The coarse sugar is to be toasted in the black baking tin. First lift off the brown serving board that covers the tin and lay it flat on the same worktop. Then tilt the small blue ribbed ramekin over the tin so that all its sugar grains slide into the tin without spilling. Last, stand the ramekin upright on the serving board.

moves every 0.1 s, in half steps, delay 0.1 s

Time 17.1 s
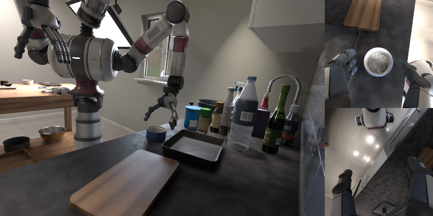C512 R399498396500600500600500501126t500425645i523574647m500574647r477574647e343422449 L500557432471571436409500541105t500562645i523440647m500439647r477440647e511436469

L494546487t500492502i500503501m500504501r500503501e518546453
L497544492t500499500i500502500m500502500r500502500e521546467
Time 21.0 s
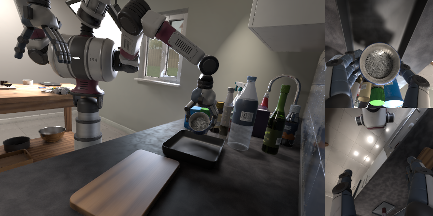C512 R399498396500600500600500500126t500425645i523574647m500574647r477574647e343422449 L544549422508598519409500541081t500551645i523454646m500453646r477457647e466461418

L498502484534500483500
L493504484534500483500
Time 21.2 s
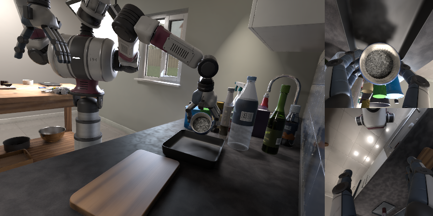C512 R399498396500600500600500501126t500425645i523574647m500574647r477574647e343422449 L544549420514594532409500541081t500551645i523454646m500453646r477457647e462468414

L493506484534500483500
L493508484534500485500
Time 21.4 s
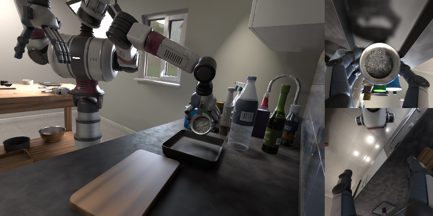C512 R399498396500600500600500501126t500425645i523574647m500574647r477574647e343422449 L544549419519588544409500540081t500551645i523454646m500453646r477458647e458475412

L493508484534500485500
L491506484534502485500
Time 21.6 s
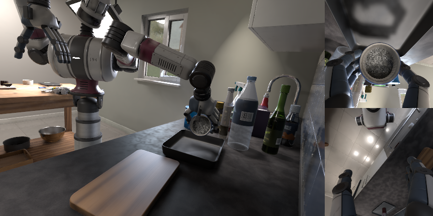C512 R399498396500600500600500501126t500425645i523574647m500574647r477574647e343422449 L543550417524580554408500540081t500551645i523454646m500453646r477458647e457483411

L492504486531502486500
L492504486528500487500e497562497
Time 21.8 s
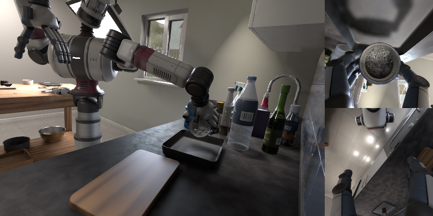C512 R399498396500600500600500501126t500425645i523574647m500574647r477574647e343422449 L542550416529571564409500541081t500551645i523454646m500453646r477458647e456489410

L494502487528500487500
L494502487528500487500
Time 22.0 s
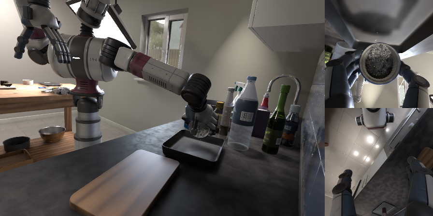C512 R399498396500600500600500500126t500425645i523574647m500574647r477574647e343422449 L542551415532563571409500541081t500551645i523454646m500453646r477458647e456496410

L494500487528500487500
L494496487528500487500
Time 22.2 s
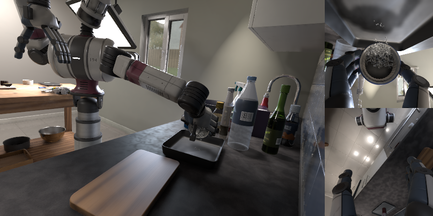C512 R399498396500600500600500500126t500425645i523574647m500574647r477574647e343422449 L541551413535554577409500541081t500551645i523454646m500453646r477458647e457501410

L494490487528500487500
L494484487528500487500
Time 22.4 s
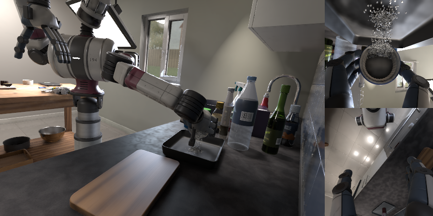C512 R399498396500600500600500500126t500425645i523574647m500574647r477574647e343422449 L541550412537543582409500541081t500551645i523454646m500453646r477458647e459505411

L492478486528500487500
L494478489524500488500
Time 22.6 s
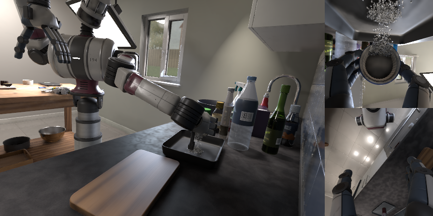C512 R399498396500600500600500500126t500425645i523574647m500574647r477574647e343422449 L540548410539533586409500541081t500551645i523454646m500453646r477458647e461509412

L497480492521500491500
L498486495513500494500
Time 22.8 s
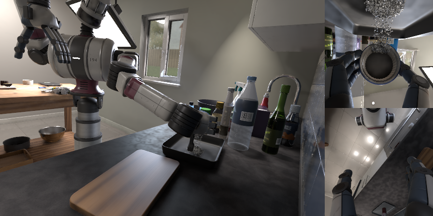C512 R399498396500600500600500501126t500425645i523574647m500574647r477574647e343422449 L539545409540523589409500541081t500551645i523454646m500453646r477458647e462511412

hold
hold
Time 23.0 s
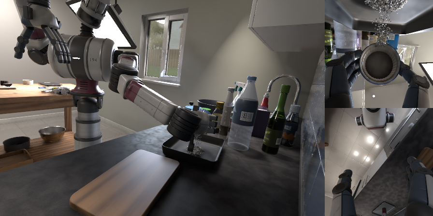C512 R399498396500600500600500500126t500425645i523574647m500574647r477574647e343422449 L539544409540519589409500541081t500551645i523454646m500453646r477458647e463512413

hold
hold
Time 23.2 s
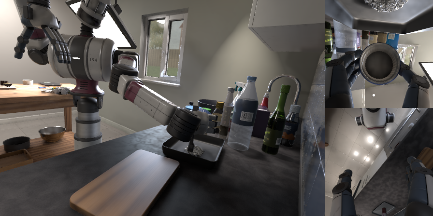C512 R399498396500600500600500500126t500425645i523574647m500574647r477574647e343422449 L539544409540519589409500541081t500551645i523454646m500453646r477458647e463512413

hold
hold
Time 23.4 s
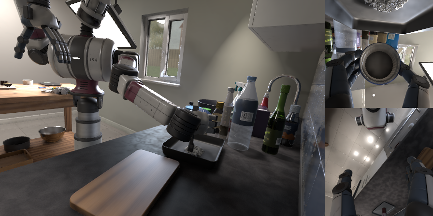C512 R399498396500600500600500500126t500425645i523574647m500574647r477574647e343422449 L539544409540519589409500541081t500551645i523454646m500453646r477458647e463512413

hold
hold
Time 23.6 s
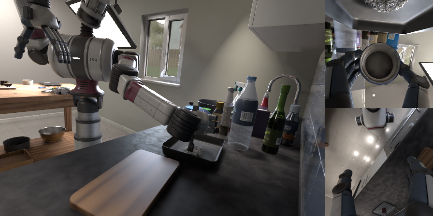C512 R399498396500600500600500500126t500425645i523574647m500574647r477574647e343422449 L539544409540519589409500541081t500551645i523454646m500453646r477458647e463512413

hold
L502498505492500505500
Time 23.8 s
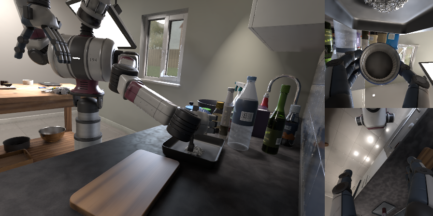C512 R399498396500600500600500500126t500425645i523574647m500574647r477574647e343422449 L539544409540519589409500541081t500551645i523454646m500453646r477458647e463512413

L505498510479500509500
L505496515466498515500
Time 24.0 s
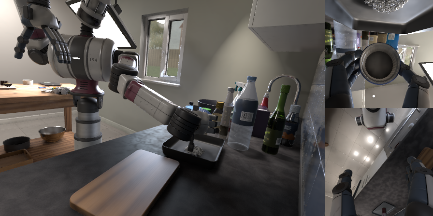C512 R399498396500600500600500500126t500425645i523574647m500574647r477574647e343422449 L540544410540524588409500541081t500551645i523454646m500453646r477458647e461508412

L505494515459500518500e468434490
L499492508453500521500e466426493
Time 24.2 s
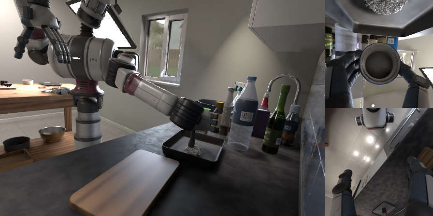C512 R399498396500600500600500500126t500425645i523574647m500574647r477574647e343422449 L540544411537538584409500540081t500551645i523454646m500453646r477458647e457501410

L488492498451500522500
L475492482450500524500
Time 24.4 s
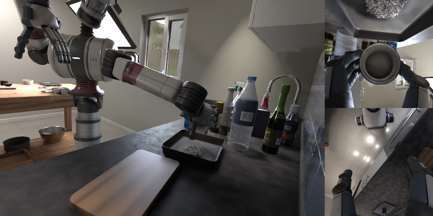C512 R399498396500600500600500500126t500425645i523574647m500574647r477574647e343422449 L540544412534556576409500541081t500551645i523454646m500453646r477458647e454492410

L461494468451500522500
L451498455451500522500
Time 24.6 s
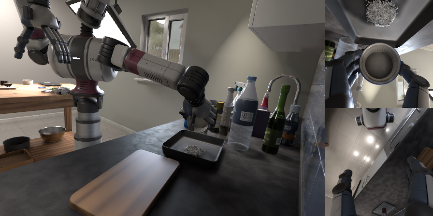C512 R399498396500600500600500500126t500425645i523574647m500574647r477574647e343422449 L537543409528571564409500541081t500551645i523454646m500453646r477458647e452483411

L441502441450500524500
L435506430448500523500e477438515
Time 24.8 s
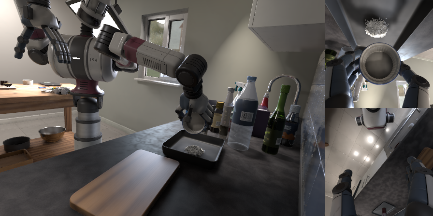C512 R399498396500600500600500500126t500425645i523574647m500574647r477574647e343422449 L531544403522584550409500541081t500551645i523454646m500453646r477458647e450475412

L429510423448500523500
L424514419450500524500
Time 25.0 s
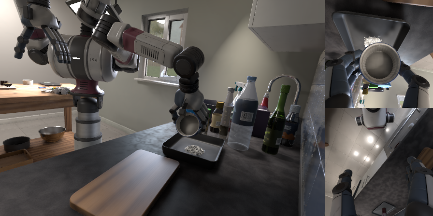C512 R399498396500600500600500500126t500425645i523574647m500574647r477574647e343422449 L523545395515594532409500541081t500551645i523454646m500453646r477458647e447469414

L424518415453500523500
L422520412453500523500e488464515
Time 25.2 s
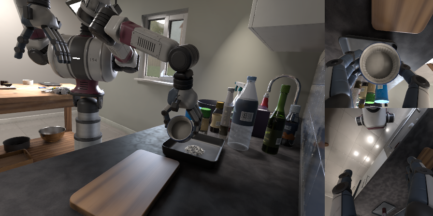C512 R399498396500600500600500500126t500425645i523574647m500574647r477574647e343422449 L515547386507599515409500541081t500551645i523454646m500453646r477458647e445464416

L424520413450500524500e493470512
L427522416450500524500e502472511
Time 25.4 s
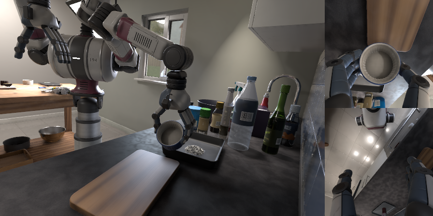C512 R399498396500600500600500500126t500425645i523574647m500574647r477574647e343422449 L507549376499600497409500541081t500551645i523454646m500453646r477458647e444461417

L433522423448500523500e512476509
L442522433448500525500
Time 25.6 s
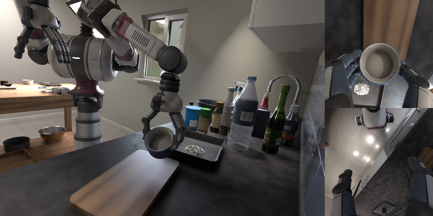C512 R399498396500600500600500500126t500425645i523574647m500574647r477574647e343422449 L499552366490597479409500541081t500551645i523454646m500453646r477458647e445459418

L454520446450500524500
L468520462453500523500
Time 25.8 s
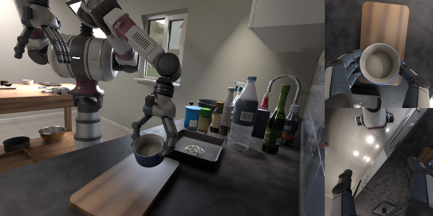C512 R399498396500600500600500501126t500425645i523574647m500574647r477574647e343422449 L493554359482590461409500541081t500551645i523454646m500453646r477458647e449456419

L480524475458500520500e554502499
L489530485466500515500
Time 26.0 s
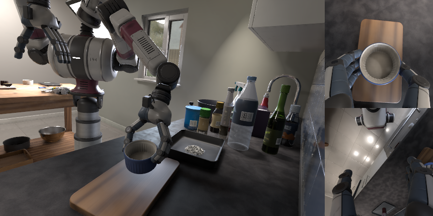C512 R399498396500600500600500500126t500425645i523574647m500574647r477574647e343422449 L489556355476581446409500541081t500551645i523454646m500453646r477458647e455456419

L493534491477500510500
L497528497
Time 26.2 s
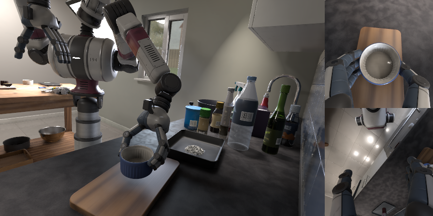C512 R399498396500600500600500500126t500425645i523574647m500574647r477574647e343422449 L488559353472573438409500541081t500551645i523454646m500453646r477458647e459459418

L498518499
hold
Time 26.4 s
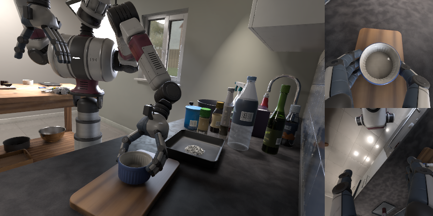C512 R399498396500600500600500500126t500425645i523574647m500574647r477574647e343422449 L488562353471571436409500541081t500551645i523454646m500453646r477458647e460460417

L499502502
hold
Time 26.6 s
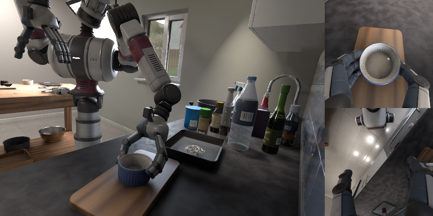C512 R399498396500600500600500500126t500425645i523574647m500574647r477574647e343422449 L488562353471571436409500541081t500551645i523454646m500453646r477458647e460461417

L500500500
Lt500477498i500513499m500514499r500512499
Lt500492500i500505500m500505500r500504500
Lt500501500i500499500m500499500r500499500
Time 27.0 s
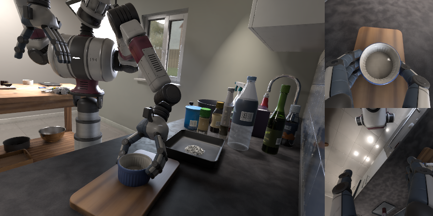C512 R399498396500600500600500500126t500425645i523574647m500574647r477574647e343422449 L488562353471571436409500541082t500553645i523454647m500453646r477457647e460461417

Lt500502500i500498500m500498500r500498500
Lt500502500i500497500m500497500r500497500
Lt500503500i500496500m500496500r500496500
Lt500510500i500488500m500489500r500485500
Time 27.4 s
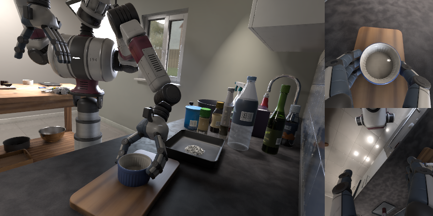C512 R399498396500600500600500500126t500425645i523574647m500574647r477574647e343422449 L488562353471571436409500541087t500555645i523452647m500450646r477455647e460461417

Lt500511500i500487500m500488500r500484500
Lt500508500
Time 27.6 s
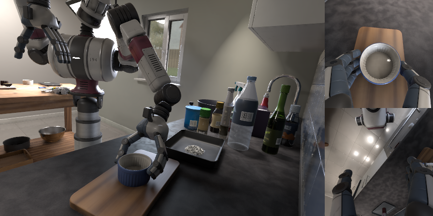C512 R399498396500600500600500500126t500425645i523574647m500574647r477574647e343422449 L488562353471571436409500541098t500560645i523445647m500444647r477447647e460461417

Lt500503500
hold
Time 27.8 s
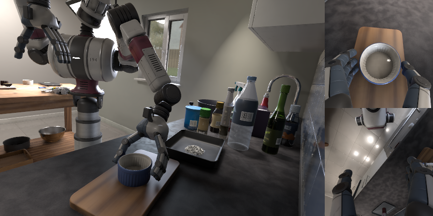C512 R399498396500600500600500500126t500425645i523574647m500574647r477574647e343422449 L488562353471571436409500541108t500564645i523439647m500439647r477440647e460461417

Lt500499500r500499500
hold
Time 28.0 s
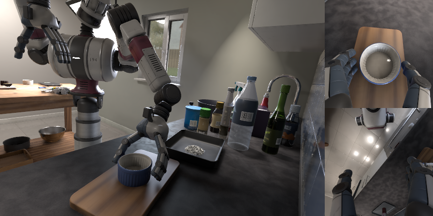C512 R399498396500600500600500500126t500425645i523574647m500574647r477574647e343422449 L488562353471571436409500541108t500563645i523439647m500438647r477438647e460461417

hold
L500498500
L503486503
L503468508
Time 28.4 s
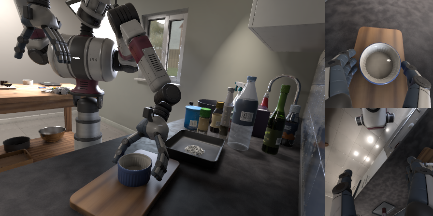C512 R399498396500600500600500500126t500425645i523574647m500574647r477574647e343422449 L488562353471571436409500541108t500563645i523439647m500438647r477438647e460460417

L507450516e492464516
L508438523e490454522
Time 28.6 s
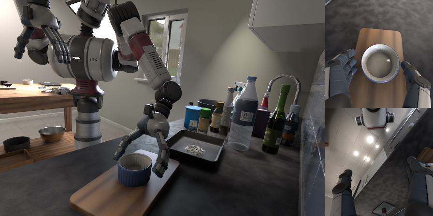C512 R399498396500600500600500500126t500425645i523574647m500574647r477574647e343422449 L488558354471571436409500541108t500563645i523439647m500438647r477438647e459456419

L511434528e492450527
L514434529e496452528
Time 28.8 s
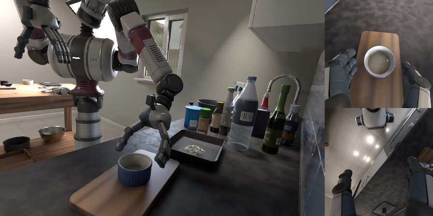C512 R399498396500600500600500500126t500425645i523574647m500574647r477574647e343422449 L489551357471571436409500541108t500563645i523439647m500438647r477438647e458450422

L513446527e497460525
L509460521e497472518
